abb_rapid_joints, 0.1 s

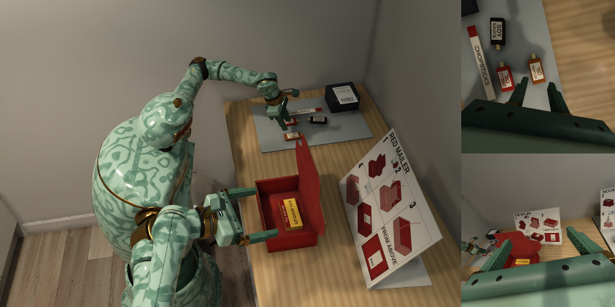R joints 61 87 21 139 -106 86 18, 398 -282 445, 88 37 -29, 36 -93 -8, 110. L joints 88 82 -72 115 -127 88 -12, 512 413 91, 34 -3 -94, -32 -94 -9, 40. Torso joints 195. Base. Camera 399 -859 1225, -7 70 -71, 100 1 -8
T_ROB_R: MoveAbsJ [60.6,86.9,21.1,139.3,-106.0,86.5,18.3], vmax, fine, tool0;
T_ROB_R: g_MoveTo 110.0;
T_ROB_L: MoveAbsJ [88.0,82.5,-72.2,115.1,-127.0,88.1,-12.1], vmax, fine, tool0;
T_ROB_L: g_MoveTo 40.0;
Set_torso [195.0];
Set_base [0.0,0.0,0.0];

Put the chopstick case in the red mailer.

T_ROB_L: MoveAbsJ [85.3,84.2,-71.6,107.4,-123.9,81.6,-10.7], vmax, fine, tool0;
T_ROB_L: g_MoveTo 37.0;
